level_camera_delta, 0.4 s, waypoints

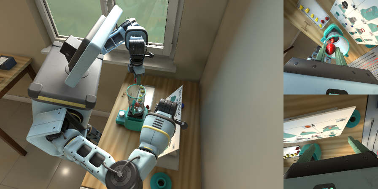R 110 753 426, 1 100 1, -15 1 -99, 108. L -16 647 700, 1 100 1, 33 0 -94, 30. Base. Camera 1005, 1 74 68, 100 -1 0

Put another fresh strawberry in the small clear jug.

R500501500500500500500 L493559468499500500497
